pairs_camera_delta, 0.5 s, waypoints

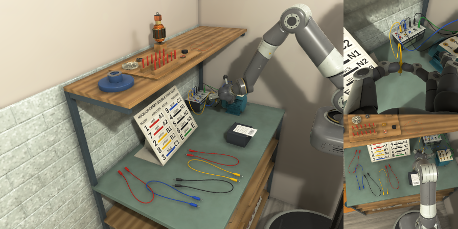R 269 -100 1613, -39 18 91, 91 -9 41, 3, tips 0 -14 158, 30 104 172, 0 12 160, -30 104 172. Base. Camera 910, -6 -87 -49

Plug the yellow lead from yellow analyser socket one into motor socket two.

position x=+42 y=-84 z=+8 rotation rx=+19.6 ry=+13.5 rz=+6.4 grip=-3 thumb thumb_x=+0 thumb_y=+14 thumb_z=-9 index index_x=+0 index_y=-4 index_z=+3 middle middle_x=+0 middle_y=-23 middle_z=-15 ring ring_x=+0 ring_y=-4 ring_z=+2 | base forward=+0 left=+0 turn_left=+0.0
